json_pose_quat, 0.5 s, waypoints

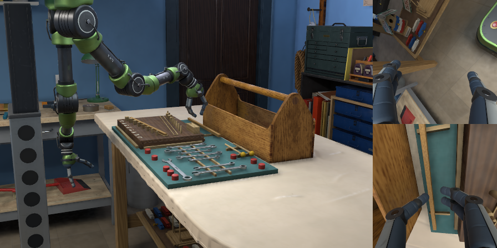R 703 108 1055, 13 0 -99, -99 -1 -13, 22, tips 0 -20 146, 12 19 147, -12 19 147. L 161 452 679, 54 2 -84, -74 -47 -49, 126, tips 0 75 145, 12 -74 147, -12 -74 147. Base. Camera -150 -1919 1528, 35 91 -23, 93 -36 0
{"right": {"position": [0.703, 0.108, 1.055], "rotation": [0.046, -0.709, 0.702, -0.048], "gripper": 0.022, "thumb": [0.000, -0.020, 0.146], "index": [0.012, 0.019, 0.147], "middle": [-0.012, 0.019, 0.147]}, "left": {"position": [0.161, 0.452, 0.679], "rotation": [0.154, -0.824, 0.492, -0.235], "gripper": 0.126, "thumb": [0.000, 0.075, 0.145], "index": [0.012, -0.074, 0.147], "middle": [-0.012, -0.074, 0.147]}, "base": [0.000, 0.000, 0.000]}

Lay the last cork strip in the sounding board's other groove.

{"right": {"position": [0.723, 0.109, 1.029], "rotation": [0.056, -0.705, 0.705, -0.053]}}
